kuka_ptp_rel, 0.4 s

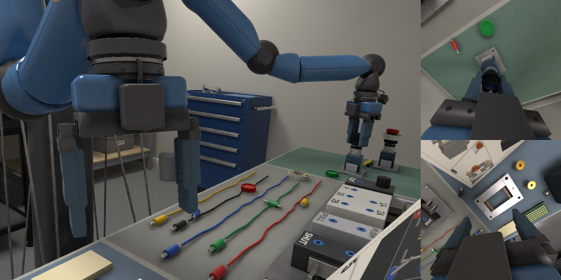R joints 10 11 112 0 -114 17, 497 -289 143, 14 -2 -99, -46 -89 -4, 94. L joints 34 42 54 0 -96 -163, 565 548 102, 0 0 -100, -78 62 0, 39. Torso joints 772. Base. Camera 701 -483 273, -54 82 -21, 83 56 7

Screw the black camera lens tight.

L: PTP_REL {A1 -0.11, A2 -0.15, A3 0.25, A4 -0.28, A5 0.08, A6 12.84}
L: GRIP(53.9)
